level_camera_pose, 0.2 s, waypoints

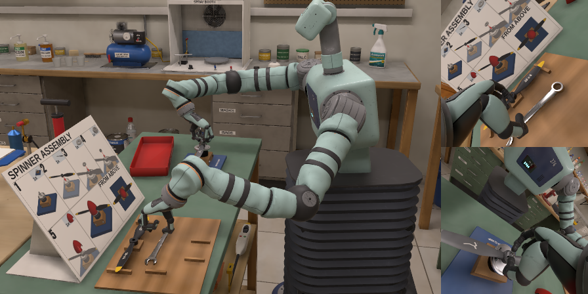R -73 596 1562, -1 100 0, 86 1 -51, 5, tips 15 26 90, 18 51 92, 5 38 53. L -167 636 1033, -1 100 0, 98 1 -19, 14, tips 14 -20 91, 14 -58 91, 5 -37 62. Base. Camera 683, 0 36 93, 100 1 0
R482649640499600500586501449005t500500500i500500500m500500500 L458659508499600500598501481014t500500500i500500500m500500500 B500500500

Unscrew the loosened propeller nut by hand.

R482650641500600500558500418010t500495500i500504500 L458659508499600500598501481015
